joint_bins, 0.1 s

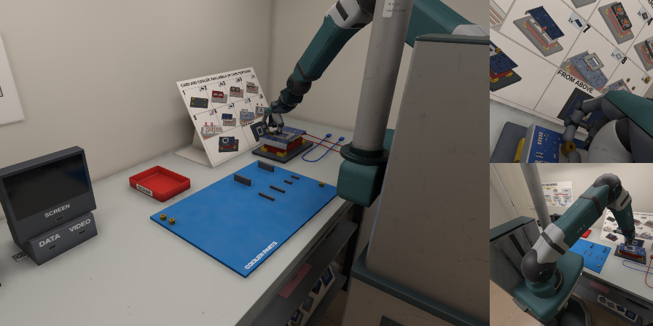R joints -65 53 87 3 0, 323 612 67, 0 0 -100, 42 91 0, 0, tips 10 36 107, 25 56 109, 6 45 69. Torso joints 715. Base. Camera -624 25 478, 72 54 -43, 60 -80 2

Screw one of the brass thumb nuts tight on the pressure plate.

128 128 128 128 128 1 129 128 128 127 129 128 128 128 128 128 128 128 128
